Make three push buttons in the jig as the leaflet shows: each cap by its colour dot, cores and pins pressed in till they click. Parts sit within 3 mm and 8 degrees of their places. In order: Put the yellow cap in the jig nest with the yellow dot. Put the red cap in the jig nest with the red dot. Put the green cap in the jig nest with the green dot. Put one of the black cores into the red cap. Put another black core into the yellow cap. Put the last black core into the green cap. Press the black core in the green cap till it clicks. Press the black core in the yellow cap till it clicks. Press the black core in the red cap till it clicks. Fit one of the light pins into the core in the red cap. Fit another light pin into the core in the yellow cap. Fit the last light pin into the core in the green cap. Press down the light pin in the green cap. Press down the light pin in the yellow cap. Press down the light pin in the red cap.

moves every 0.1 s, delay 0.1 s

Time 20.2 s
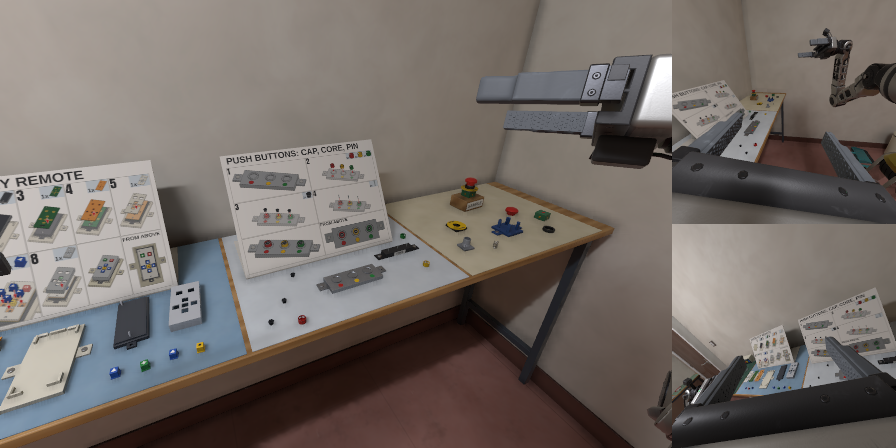C528 R541510335423507564562533571110e597577296 L437542295584507553550523417110e401588214 E468528

hold
E510507
E535524
E568545
E594563
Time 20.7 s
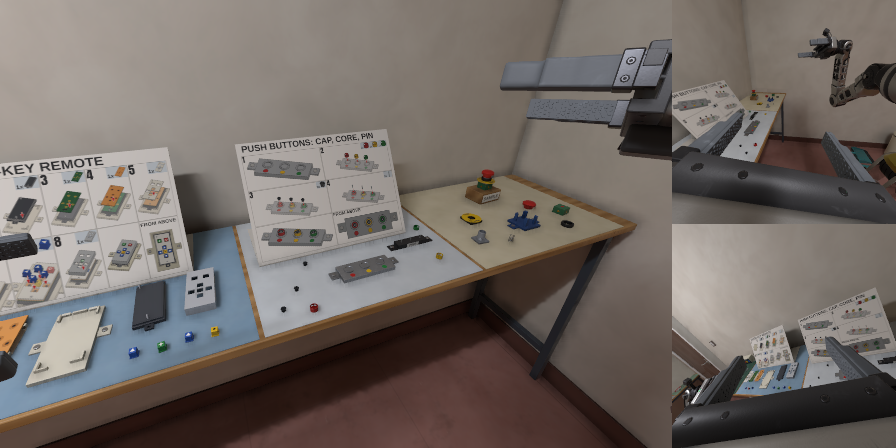C533 R554509330431507572570533563110e604575285 L445540303590507543540523412110e400586227 E474533

E604570
E593563
E564543
hold
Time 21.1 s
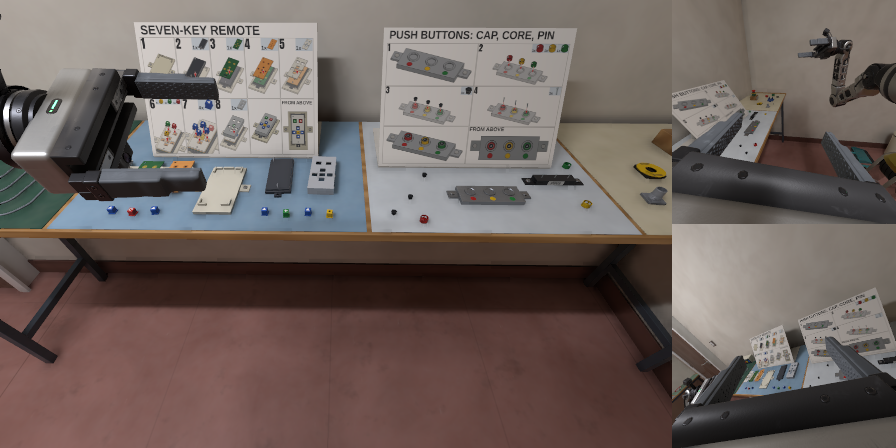C548 R589503305464507593589533531110e618570244 L478535322600507505503523403110e407581269 E497548

hold
hold
hold
hold
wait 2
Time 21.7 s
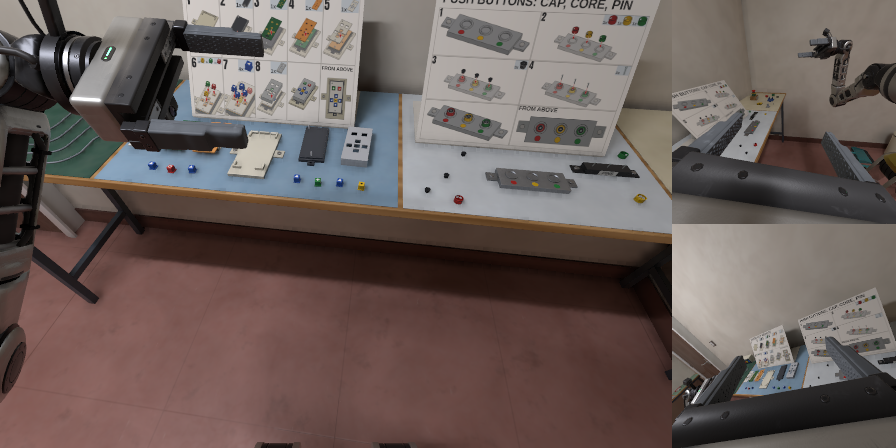C550 R592503301469507595590533527110e618570239 L482535323600507500498523403110e409580274 E500550

B500500497
B500500489
B500500480
B500500471
L501500500 B500500462
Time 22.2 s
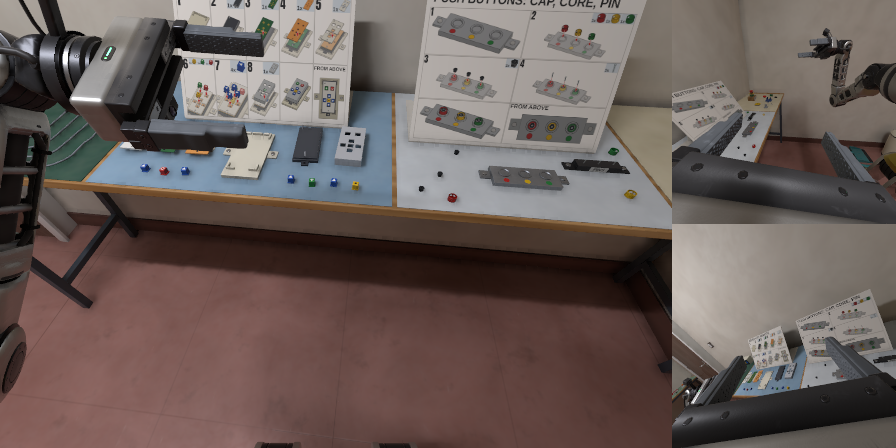C550 R592503301469507595590533527110e618570239 L482535323600507500498523403110e409580274 E500550

R501500499 B500500454
B500500447
B500500440
B500500434
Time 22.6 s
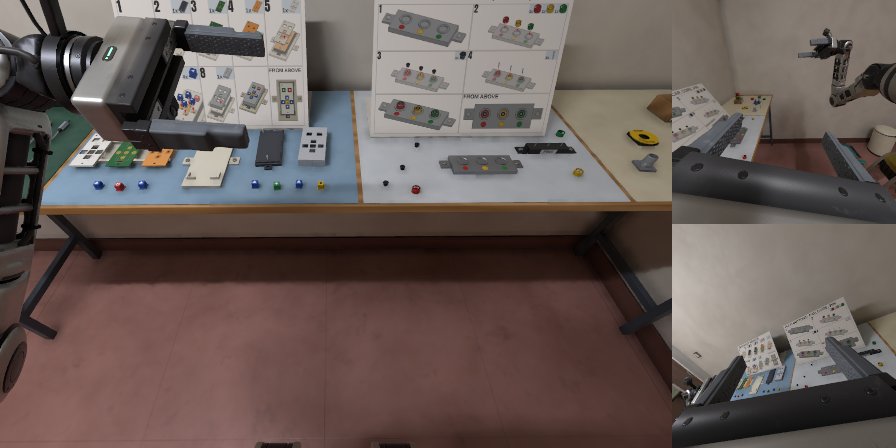C550 R592503301469507595590533527110e618570239 L482535323600507500498523403110e409580274 E500550

B500500429
L501500500 B500500425
B500500421
B500500419
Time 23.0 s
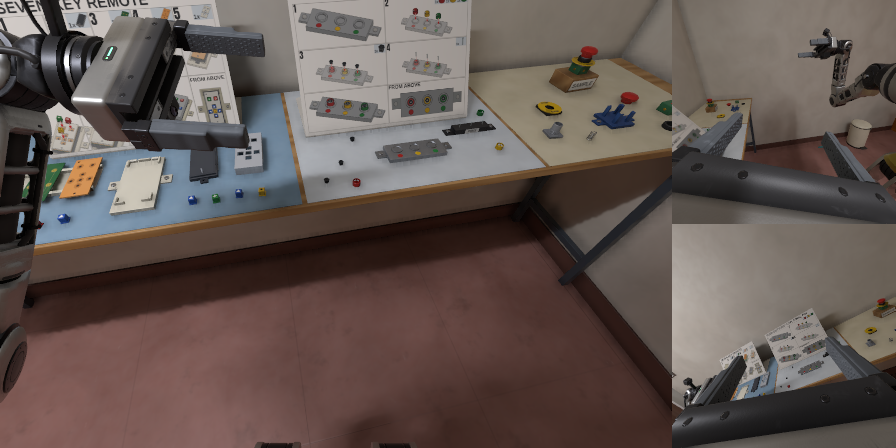C550 R592503301469507595590533527110e618570239 L483535323600507500498523403110e409580274 E500550

B500500417
R500500499 B500500417
B500500418
R500500500 B500500420
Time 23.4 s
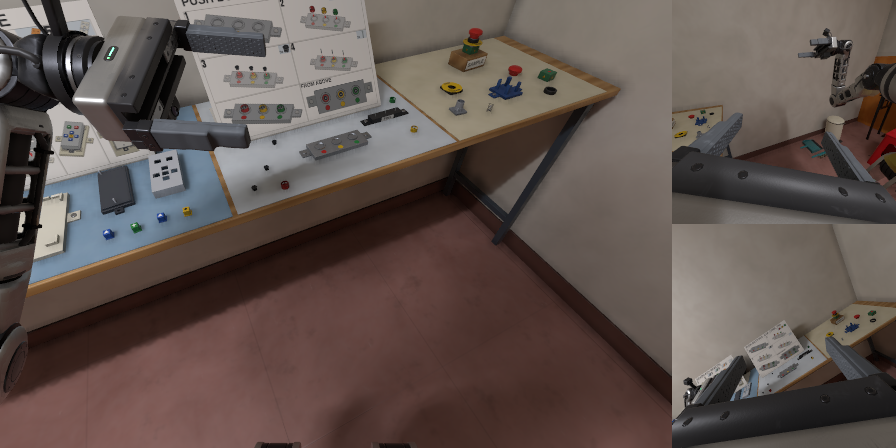C550 R592503301469507595590533527110e619570235 L483535323600507500498523403110e411580277 E500550

B500500423
B500500427
B500500431
B500500437
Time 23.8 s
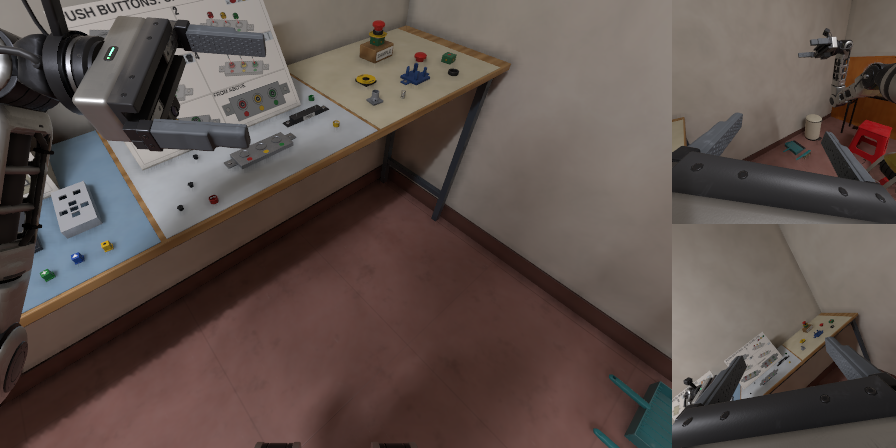C550 R592503301469507595590533527110e618570239 L483535323600507500498523403110e409580274 E500550

L499500500 B500500443
B500500450
B500500458
R499500501 B500500467
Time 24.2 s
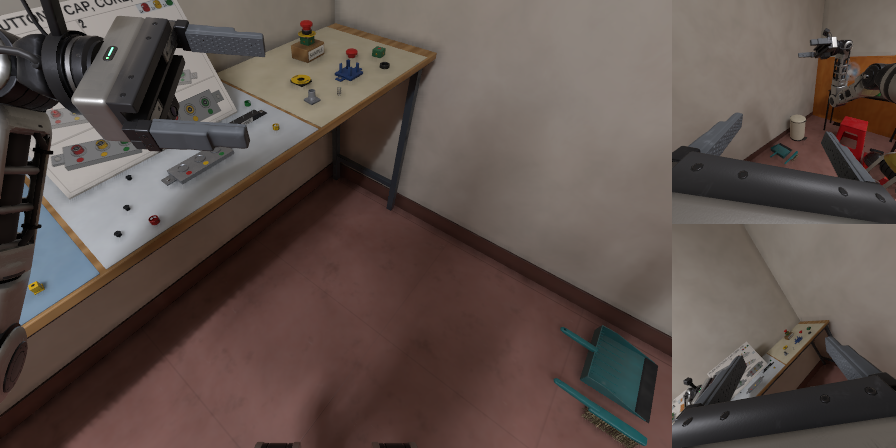C550 R592503301469507595590533527110e618570237 L483535323600507500498523403110e410580275 E500550

B500500475
L499500500 B500500484
R499500501
L499500500 B505500499
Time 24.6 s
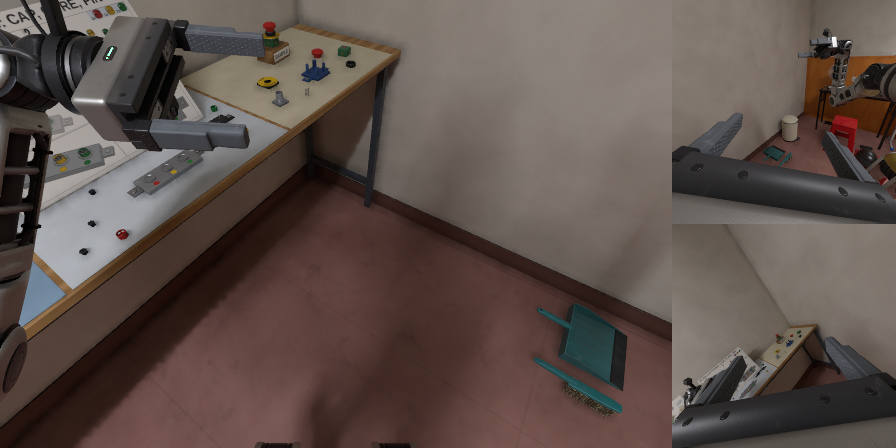C550 R592503301469507595590533527110e618570239 L482535323600507500498523403110e409580274 E500550

B514500501
B525500500
B536500500
B545500501
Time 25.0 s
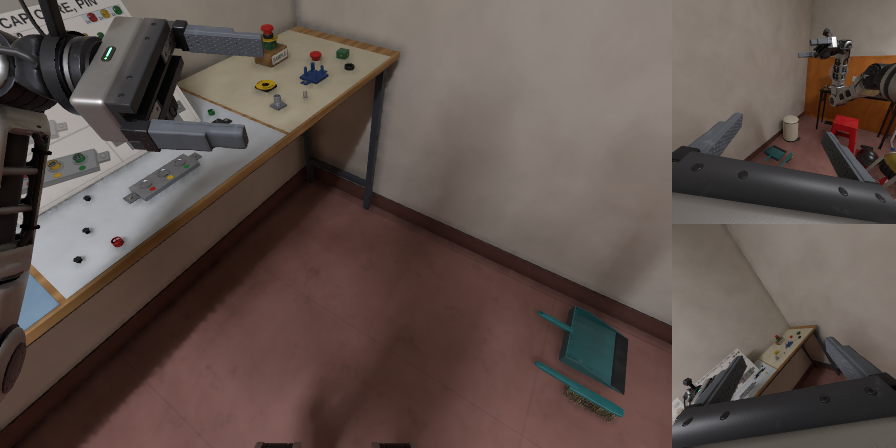C550 R592503301469507595590533527110e618570241 L482534323600507500499524403110e409580276 E500550

B553500501
B559500501
B564500501
B567500501
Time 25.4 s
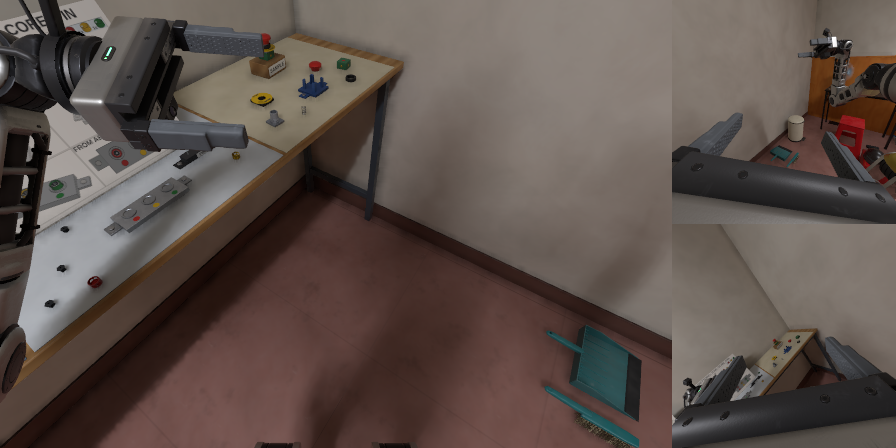C550 R592503301469507595590533527110e618570239 L482534323600507500499523403110e409580274 E500550

B568500501
B567500501
B564500501
B560500501
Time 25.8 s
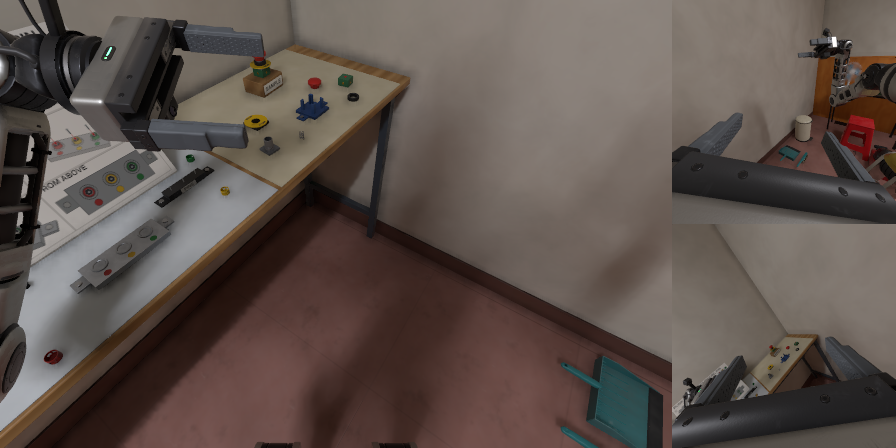C550 R592503301469507595590533527110e618570242 L482535323600507500498523403110e409580277 E500550

B554500501
B547500501
B538500500
B528500500
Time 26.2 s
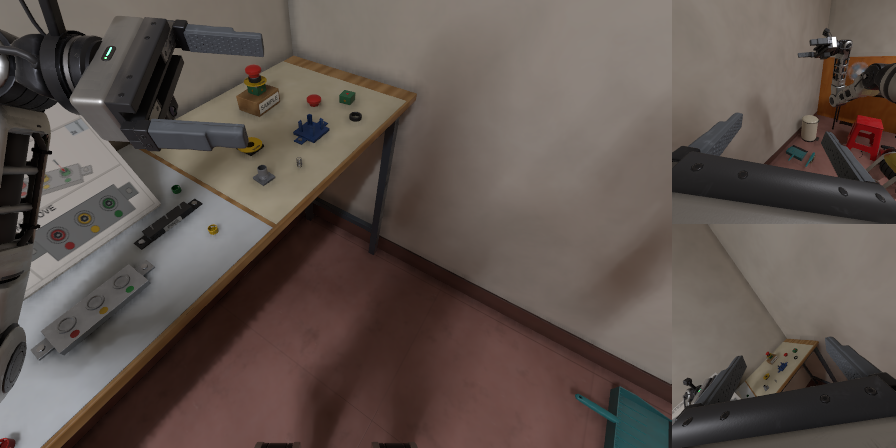C550 R592503301469507595590533527110e618570240 L482535323600507500498523403110e409580275 E500550

B518500500
B507500501
B501500506
B499500515
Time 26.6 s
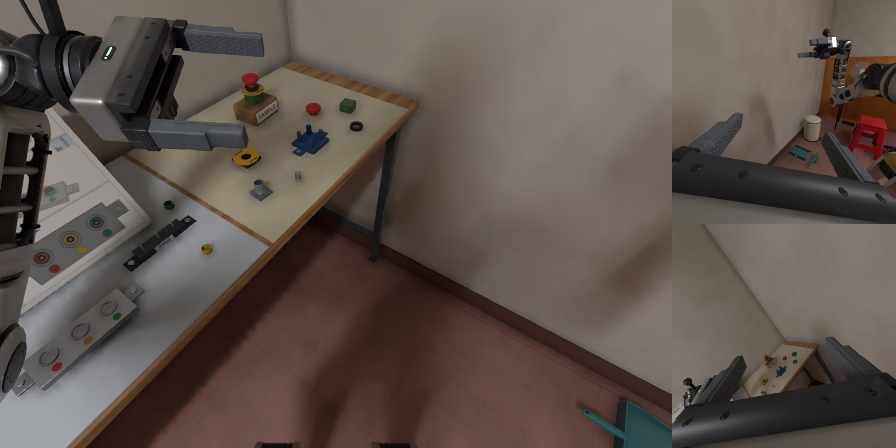C550 R592503301469507595590533527110e618570239 L482535323600507500498523403110e408580273 E500550

B500500527
B500500538
L499500500 B500500548
B500500556
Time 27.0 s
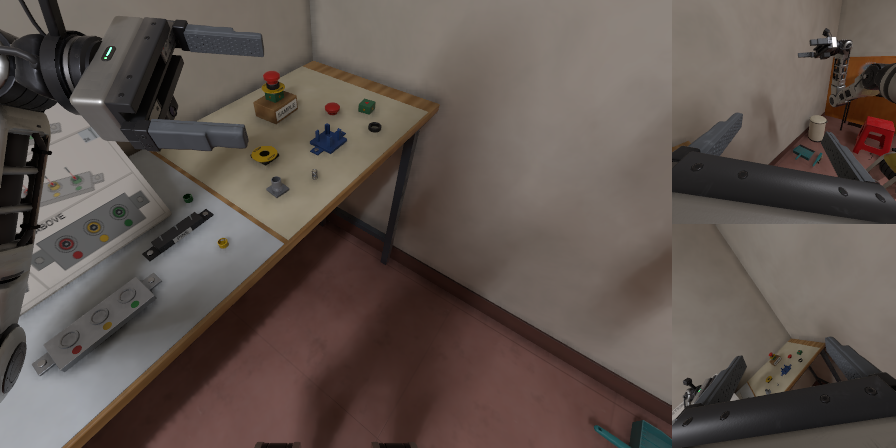C550 R592503301469507595590533527110e618570239 L482535323600507500498523403110e409580274 E500550

R499500501 L499500500 B501500563
B501500570
B500500575
B500500578
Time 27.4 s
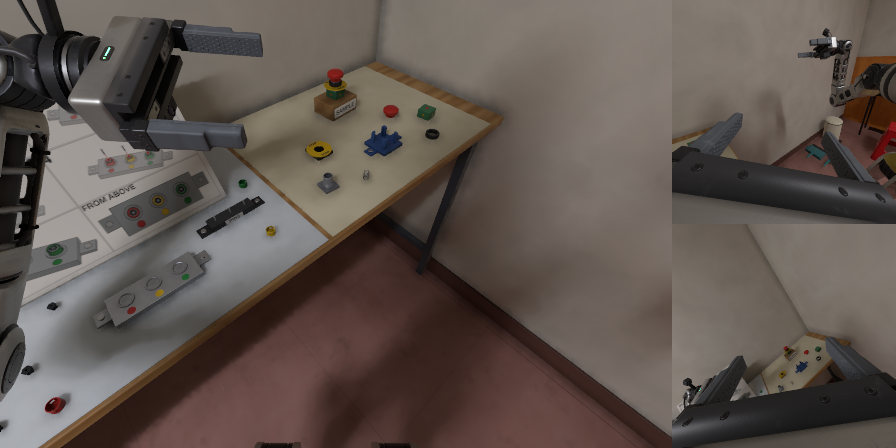C550 R592503302469507595590533527110e618570242 L482535323600507500499523403110e407580271 E500550

B500500580
L500500500 B500500580
B500500578
B500500575
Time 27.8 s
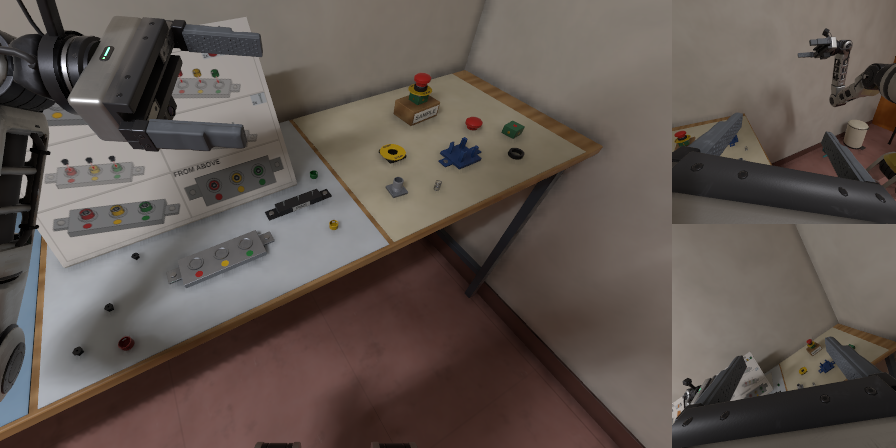C550 R592503302469507595590533527110e618570239 L482535323600507500499523403110e408580274 E500550

B500500570
B500500564
B500500556
B500500547
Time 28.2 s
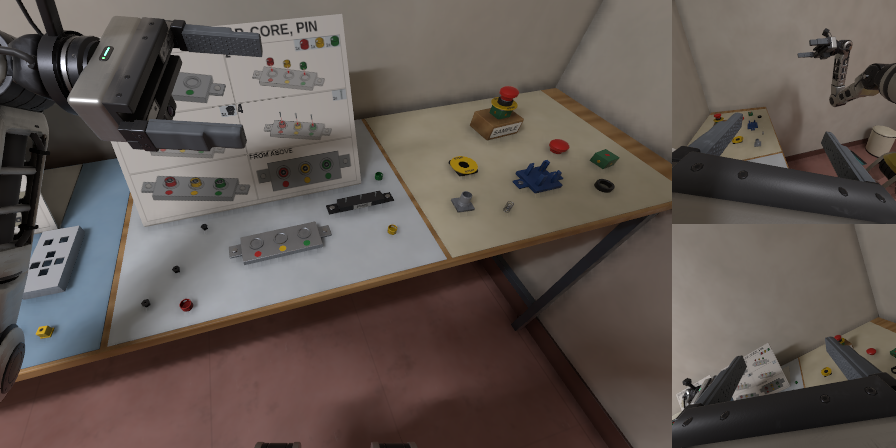C550 R592503302469507595590533527110e618570241 L482534323600507500499523403110e408580272 E500550

B500500538
R501500499 L501500500 B500500528
B500500516
R501500499 L501500500
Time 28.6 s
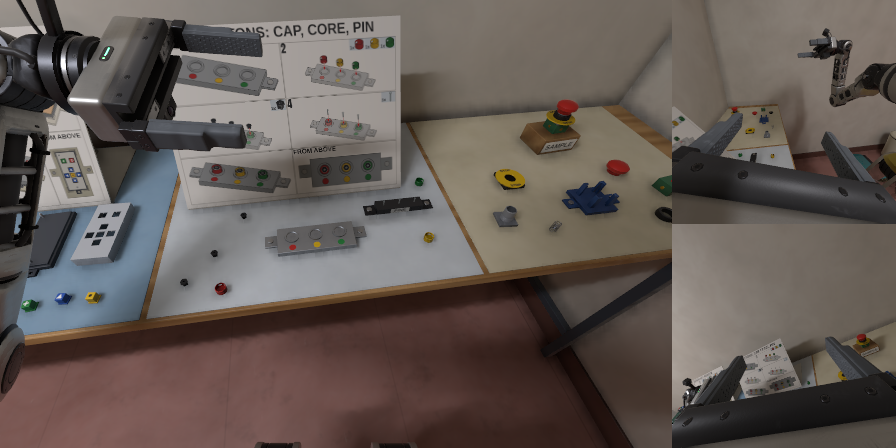C550 R592503301469507595590533527110e618570239 L482535323600507500499523403110e409580274 E500550

L501500500
hold
hold
R493514505496498499495 L497503500497496502497
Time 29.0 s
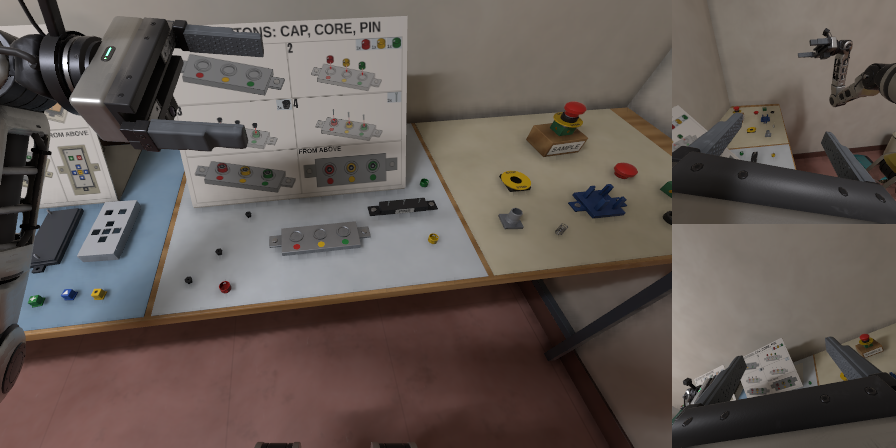C550 R592503301469507595590533527110e618570239 L482535323600507500498523403110e409580274 E500550

R485530510492495498489 L494507500494491504492
R478542513489493497500 L491510500492487506500
R475548515487492497493 L490511500491486507495
R475550515486492496500 L489512500490485507500
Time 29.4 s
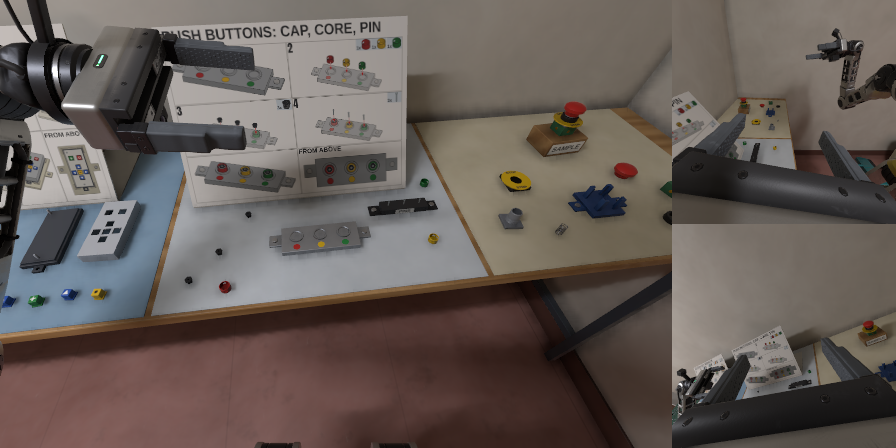C550 R585516306462520590589534530092e614575236 L479538323598514513511515402097e402579268 E500550

R475551515485492496493 L489512501490485507495
R475550515485492497500 L488512500490485507500
R474550515486492497493 L488512500490485507495
R471547515486492496500 L488512499490485507500
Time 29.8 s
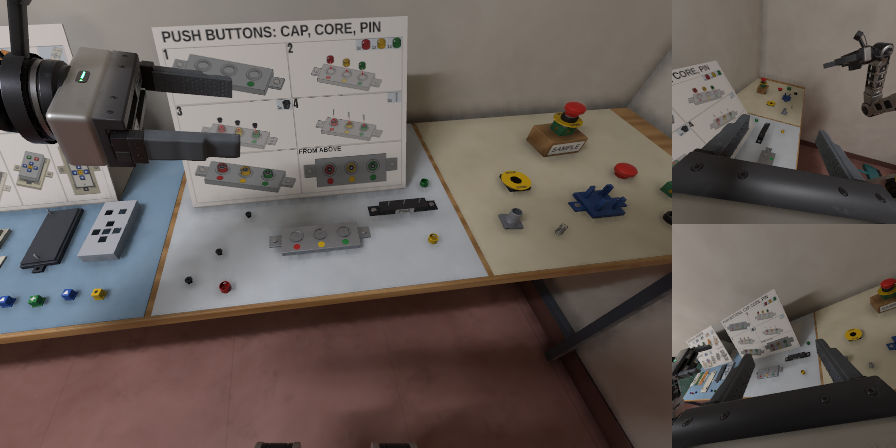C550 R576535312454538581587536533085e613577233 L475542323592526529529504404092e395576262 E500550

R469543516485492495493 L488512499490485507495
R471534515486495492500 L488512499490485507500e488489492
R476525512489498488492 L488512499491485507495e490490494
R481517509491500487500 L489511499492487506500
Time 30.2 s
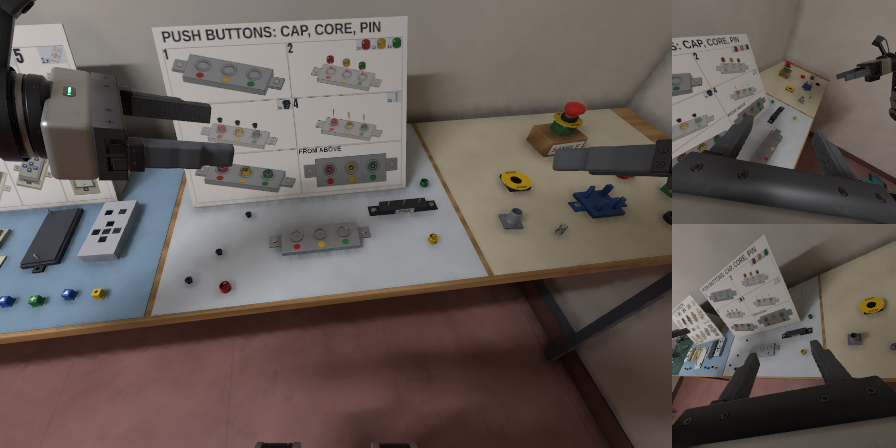C550 R563554318450557565587536534071e618570236 L470547323580540544550494414082e389571257 E500550

R484513507492500488500e515460532 L491509499493490505500
R486511507493501489493e502481537 L491508499493490505495
R485510508493501489500e488502547 L491509499493490506500
R481510508493500489500e477511554 L491509499492489506500
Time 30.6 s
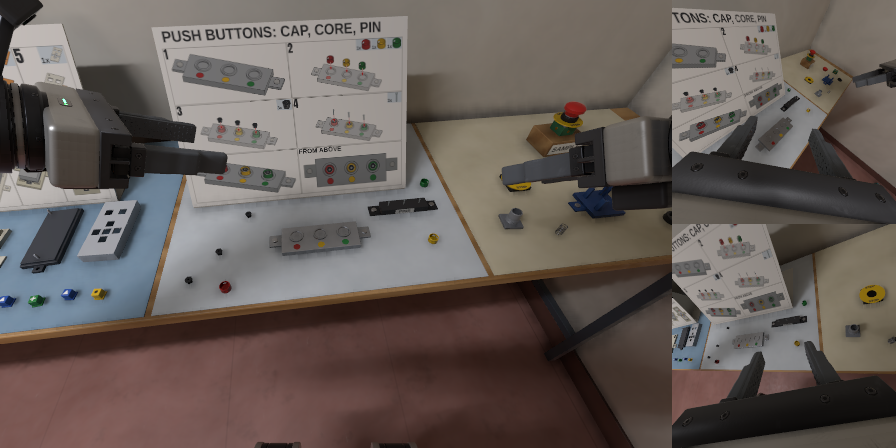C550 R555561321462573557592524531056e624555249 L466552322568552552565490425072e386567256 E500550

R479511509492500487493 L490510498492488505495
R477512510491500486500 L488511497491487506500
R476511509491500486496e468494551 L487511497490486507495
R481509507492500488500e477486538 L486512497490485507500
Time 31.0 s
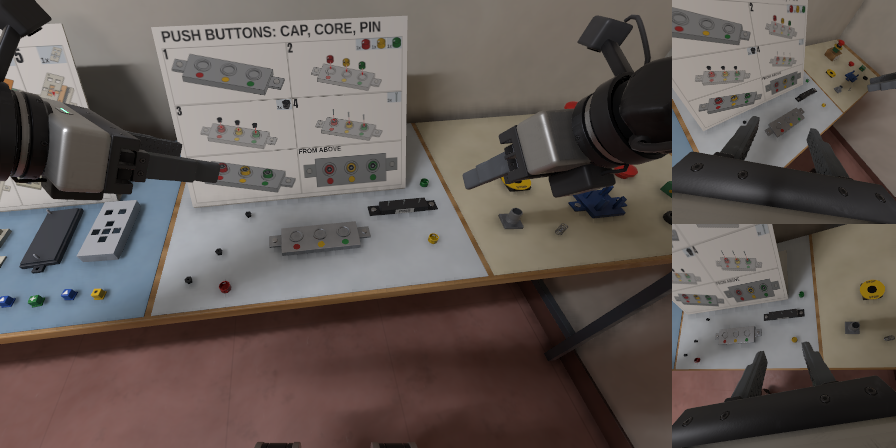C550 R547565325477585548595510528049e613559273 L461556321553564556578488439067e384563258 E500550

R488505504495500492500e486487524 L486512497490485507495
Re494493510 L487512496490485508500
R499501500499499499500 L487511496490485508495
L487511495490485507500
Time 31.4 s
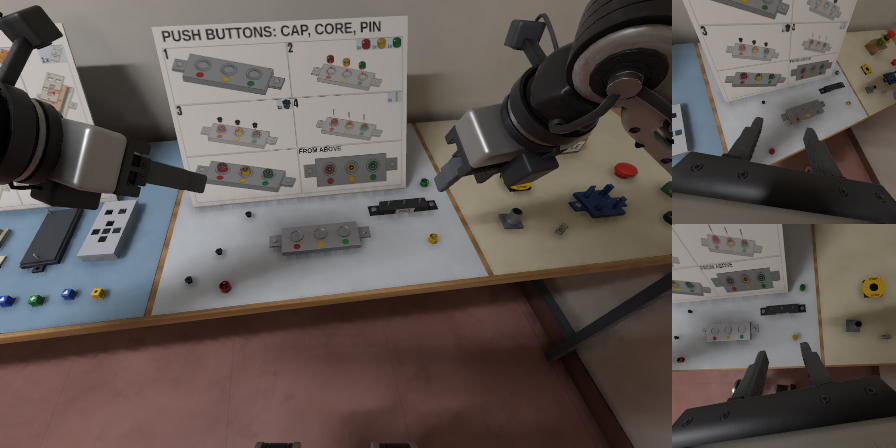C550 R541568327488591541596500528045e606554284 L455561320533577555591490460057e384560264 E500550

R500500500500500500500 L487511495490485507495e502490514
L487511496490485507500e499482513
L487510496491486507500e497481510
L490508496493489505500e498484508
